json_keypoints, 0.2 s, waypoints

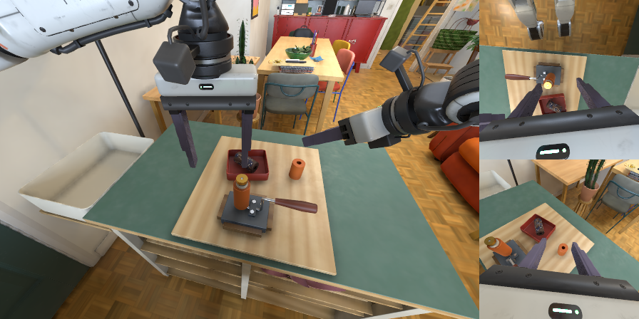R 520 -182 240, 62 33 -71, 48 -88 0, 66. L 397 57 267, 1 -1 -100, -4 100 -1, 90. Base. Camera 152 4 504, 72 3 -69, 5 -100 0
{"right": {"points": [445.6, -221.7, 325.3, 499.2, -143.9, 239.7, 540.3, -219.2, 240.1]}, "left": {"points": [396.4, 57.6, 387.5, 394.9, 111.9, 267.2, 399.6, 2.2, 267.8]}, "base": [0.0, 0.0, 0.000]}

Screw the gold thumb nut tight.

{"right": {"points": [445.7, -221.6, 325.2, 499.4, -143.9, 239.6, 540.4, -219.3, 239.9]}, "left": {"points": [389.2, 68.5, 395.6, 387.1, 123.1, 275.4, 391.8, 13.4, 275.7]}, "base": [-0.1, 0.0, 0.000]}
